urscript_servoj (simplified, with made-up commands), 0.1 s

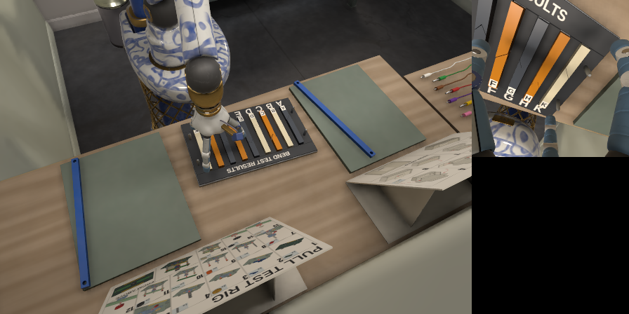R joints -13 20 -20 119 14 43 82, 451 -13 79, 1 5 -100, -12 -99 -5, 142, tips 0 -82 147, 71 41 146, -71 41 147. Torso joints 557. Base. Camera 862 -160 751, -44 23 -87, 42 91 3
servoj([-0.2322, 0.3475, -0.3445, 2.0698, 0.2426, 0.7500, 1.4236])
rq_move(0)
set_thumb([0.000, -0.082, 0.147])
set_index([0.071, 0.041, 0.146])
set_middle([-0.071, 0.041, 0.147])
set_torso([0.557])
set_base([0.000, 0.000, 0.0000])

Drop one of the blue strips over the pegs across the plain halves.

servoj([-0.2170, 0.3498, -0.3465, 2.0675, 0.2447, 0.7513, 1.4052])
rq_move(15)
set_thumb([0.000, -0.070, 0.147])
set_index([0.063, 0.037, 0.146])
set_middle([-0.064, 0.037, 0.147])
